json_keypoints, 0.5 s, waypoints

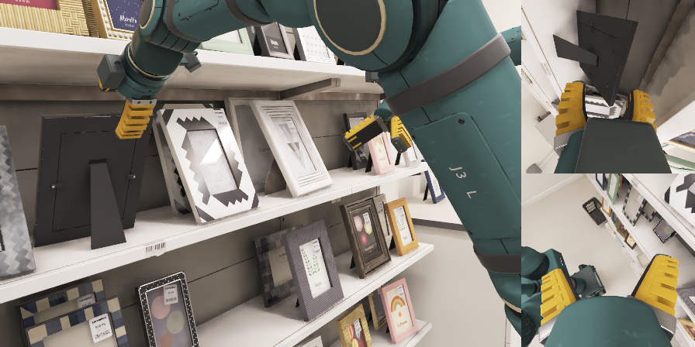R 446 -180 1304, 25 70 -67, 93 -37 -3, 87. L 688 186 1384, 83 -13 -54, 53 -8 84, 60. Camera 51 633 1376, 62 -77 -13, -78 -63 -2
{"right": {"points": [415.1, -263.8, 1383.7, 395.8, -160.2, 1305.2, 495.3, -199.4, 1301.9]}, "left": {"points": [587.7, 201.9, 1448.1, 709.0, 183.2, 1417.4, 666.4, 189.8, 1349.7]}}

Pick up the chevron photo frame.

{"right": {"points": [415.9, -263.9, 1383.6, 396.0, -160.4, 1305.1, 495.8, -199.3, 1301.8]}, "left": {"points": [677.7, 188.1, 1413.0, 798.8, 170.6, 1381.6, 756.7, 176.7, 1315.1]}}
